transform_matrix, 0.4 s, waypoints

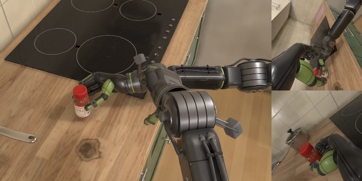R 743 26 62, 42 87 -26, 90 -44 -1, 35, tips 14 19 124, 21 69 125, 4 70 126, -12 69 122, -28 88 110. L 525 85 211, 46 -11 -88, -16 96 -21, 70, tips 16 -4 125, 21 -89 126, 4 -89 125, -12 -90 122, -28 -92 108. Camera 411 507 737, 22 -63 -74, -94 -34 1
right matrix: 0.120 0.898 0.424 0.743 0.228 -0.441 0.868 0.026 0.966 -0.008 -0.257 0.062; gripper: 0.035; thumb: 0.014 0.019 0.124; index: 0.021 0.069 0.125; middle: 0.004 0.070 0.126; ring: -0.012 0.069 0.122; little: -0.028 0.088 0.110
left matrix: -0.874 -0.161 0.458 0.525 -0.237 0.965 -0.114 0.085 -0.424 -0.208 -0.881 0.211; gripper: 0.070; thumb: 0.016 -0.004 0.125; index: 0.021 -0.089 0.126; middle: 0.004 -0.089 0.125; ring: -0.012 -0.090 0.122; little: -0.028 -0.092 0.108

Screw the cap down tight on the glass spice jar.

right matrix: 0.120 0.893 0.433 0.762 0.235 -0.449 0.862 0.019 0.965 -0.002 -0.264 0.052; gripper: 0.021; thumb: 0.017 0.054 0.113; index: 0.020 0.050 0.120; middle: 0.004 0.058 0.122; ring: -0.012 0.064 0.120; little: -0.028 0.089 0.110
left matrix: -0.877 -0.160 0.453 0.525 -0.235 0.965 -0.113 0.084 -0.419 -0.206 -0.884 0.211; thumb: 0.015 -0.004 0.125; little: -0.027 -0.092 0.109
